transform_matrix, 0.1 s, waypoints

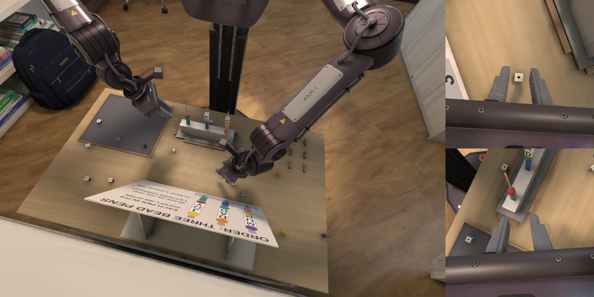R 379 -111 225, -25 43 -87, 87 50 0, 29. L 483 108 115, -21 -46 -86, -91 42 1, 28. Base. Camera 799 142 786, -50 -7 -86, -22 97 5
right matrix: -0.435 0.865 -0.250 0.379 0.748 0.502 0.434 -0.111 0.501 0.001 -0.865 0.225; gripper: 0.029
left matrix: -0.357 -0.909 -0.214 0.483 -0.787 0.416 -0.456 0.108 0.504 0.005 -0.864 0.115; gripper: 0.028
base: 0.000 0.000 0.000

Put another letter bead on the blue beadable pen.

right matrix: -0.430 0.869 -0.246 0.379 0.751 0.495 0.436 -0.111 0.501 0.003 -0.866 0.225
left matrix: -0.357 -0.909 -0.214 0.482 -0.787 0.416 -0.456 0.107 0.504 0.006 -0.864 0.088
